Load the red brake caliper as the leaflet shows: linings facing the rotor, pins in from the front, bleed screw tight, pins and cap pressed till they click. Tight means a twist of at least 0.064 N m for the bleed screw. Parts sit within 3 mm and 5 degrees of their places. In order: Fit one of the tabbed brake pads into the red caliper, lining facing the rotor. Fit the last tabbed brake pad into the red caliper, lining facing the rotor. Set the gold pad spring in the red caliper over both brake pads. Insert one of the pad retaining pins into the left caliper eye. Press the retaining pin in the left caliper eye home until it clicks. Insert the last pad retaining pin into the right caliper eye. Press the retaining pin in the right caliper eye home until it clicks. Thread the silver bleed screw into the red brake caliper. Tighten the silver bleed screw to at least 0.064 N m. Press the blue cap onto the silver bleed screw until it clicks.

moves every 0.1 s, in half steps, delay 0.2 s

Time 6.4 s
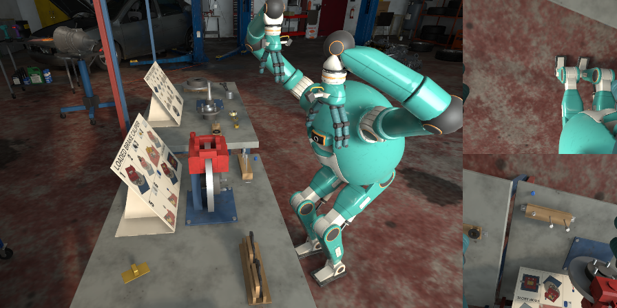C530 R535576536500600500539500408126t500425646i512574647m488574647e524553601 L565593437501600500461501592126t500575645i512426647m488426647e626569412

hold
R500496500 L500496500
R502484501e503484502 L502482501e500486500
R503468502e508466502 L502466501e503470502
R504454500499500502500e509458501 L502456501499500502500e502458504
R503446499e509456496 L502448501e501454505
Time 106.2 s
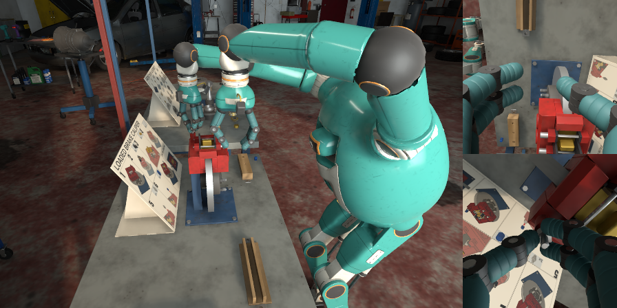C530 R464604470500600500559500419000t500491645i512509646m488507646e508560528 L501587408500600500401500490030t500524645i512477647m488477647e555527357

R504500500498616500500
R504500499500616498500
R502500498500614498500
R502500496500614500500e502488498
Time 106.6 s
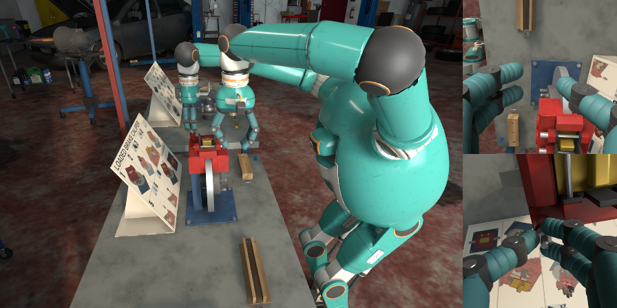C530 R465604470500600499476499403000t500491645i512509646m488507646e509558529 L501587408500600500401500490030t500524645i512477647m488477647e555527357

R502500496500616500500
R500500496498616500500
R500500496498614500500
R500500496500614498500e503488494
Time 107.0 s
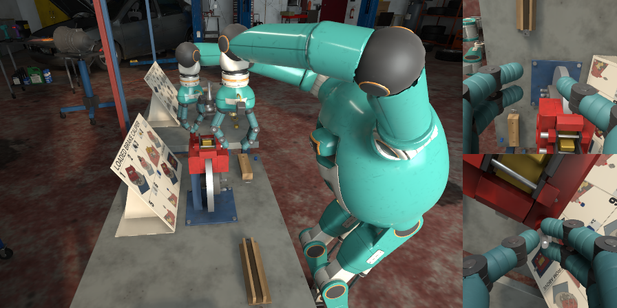C530 R465604470500600500410500456000t500491645i512509646m488507646e509557529 L501587409500600500401500490030t500524645i512477647m488477647e555527357

R499500496500616498500
R497500496500616500500
R496500498500616500500e504486497
R496500498500616500500
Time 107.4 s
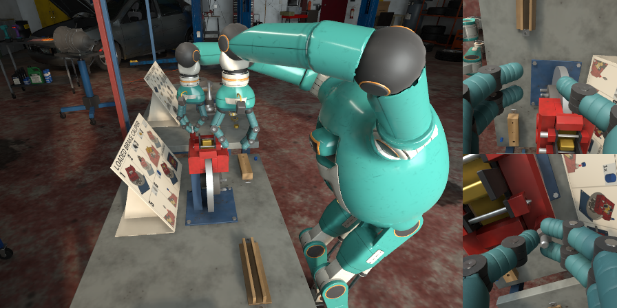C530 R465604469500600500408500540000t500491645i512509646m488507646e510555529 L501587408500600500401500490030t500524645i512477647m488477647e555527357

R496500498500614500500
R496500500498614500500
R496500500500608500500t500509496i500493498m500495499e503488494
R496500500500568500500t500503498i500498499m500498499
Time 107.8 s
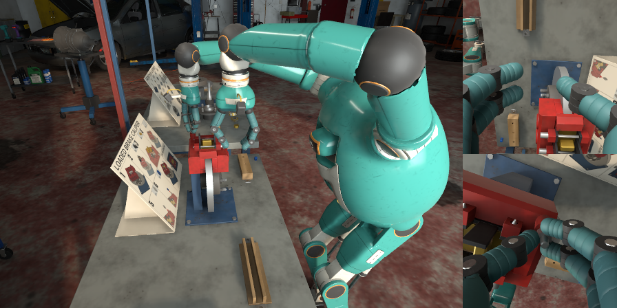C530 R465604468500600500472500596000t500491645i512509646m488507646e510553528 L501587408500600500401500490030t500524645i512477647m488477647e555527357

Rt500499500i500501500m500501500
R500502502t500498500i500502500m500502500
R500502502500500500500t500497500i500503500m500503500
Rt500496500i500504500m500504500
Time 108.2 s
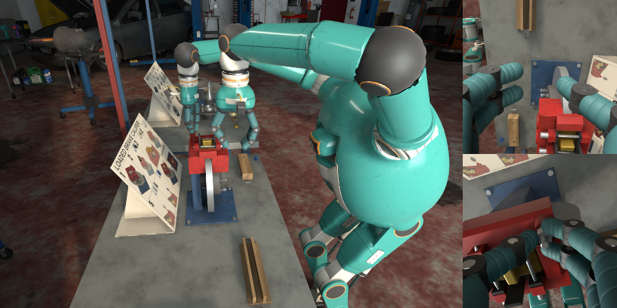C530 R465604468500600500512500599002t500490645i512510646m488508646e511551527 L501587408500600500401500490030t500524645i512477647m488477647e555527357

R500500500t500495500i500506500m500506500
Rm500506500
Ri500502500m500504500
Rm500501500
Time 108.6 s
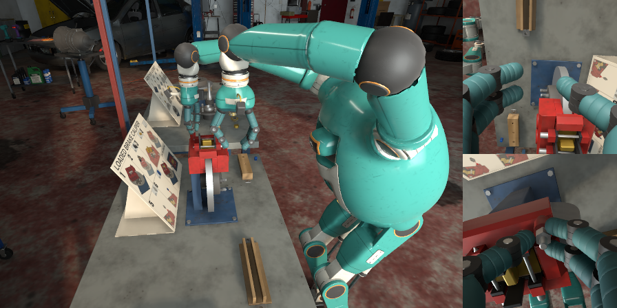C530 R464604469500600500513500599012t500485645i512515646m488513646e511551528 L501587408500600500401500490030t500524645i512477647m488477647e555527357

R500500500500492500500
R500500500500452500500
R502498502500408500500
R502498502500388500500e500504504
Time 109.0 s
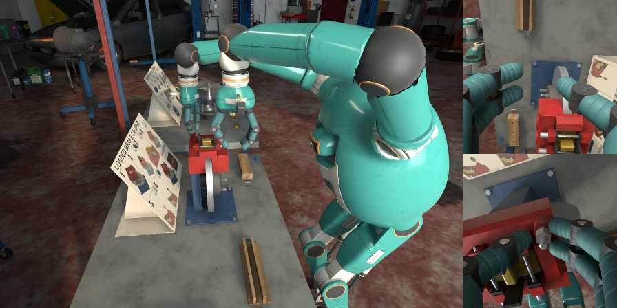C530 R464604469500600500505500600015t500484645i512516646m488516646e511552528 L501587408500600500401500490030t500524645i512477647m488477647e555527357

R502500502500386500500
R502500502500386502500
R502502502500384502500
R500500502502384500500e500508502
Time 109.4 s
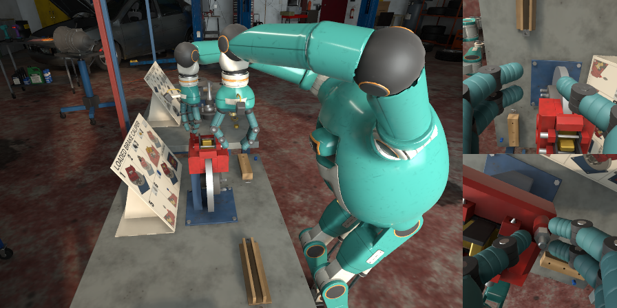C530 R465604469500600499430500571015t500484645i512516646m488515646e510554529 L501587408500600500401500490030t500524645i512477647m488477647e555527357

R500500502502386500500
R500500502500386500500
R500502502500384500500e500508504
R500500502500384502500
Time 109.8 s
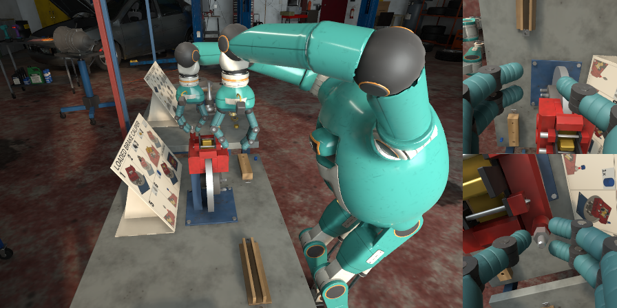C530 R465604469500600500400500492015t500484645i512516646m488515646e509557529 L501587408500600500401500490030t500524645i512477647m488477647e555527357

R500498502500386502500
R498502502500386500500
R498500500500386500500e498504498
R498500500502386502500
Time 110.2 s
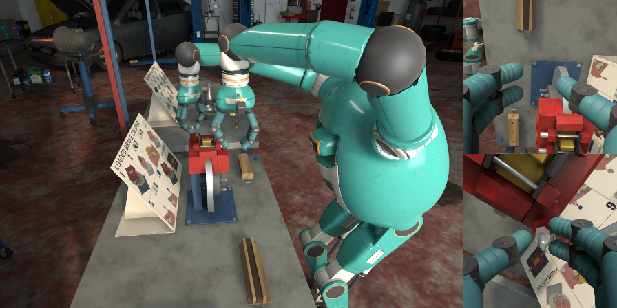C530 R465604470500600499442499419015t500484645i512516646m488515646e509559529 L501587408500600500401500490030t500524645i512477647m488477647e555527357

R498498500502384502500
R498500500500384500500e498508498
R498502500500386500500
R498500498500384500500
